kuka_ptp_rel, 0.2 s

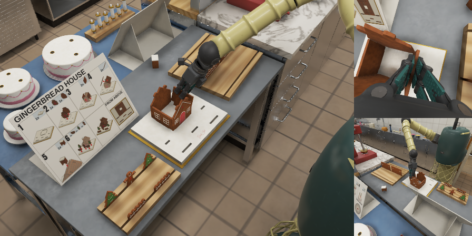R joints 121 25 48 106 -85 -35 -108, 786 11 94, 34 30 -89, 13 -95 -27, 7. Torso joints 603. Camera 65 692 1082, 48 -44 -76, -68 -73 -1

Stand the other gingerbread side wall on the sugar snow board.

PTP_REL {A1 0.76, A2 -2.23, A3 -0.52, A4 -0.36, A5 -0.68, A6 -2.09, A7 1.38}
GRIP(8.1)
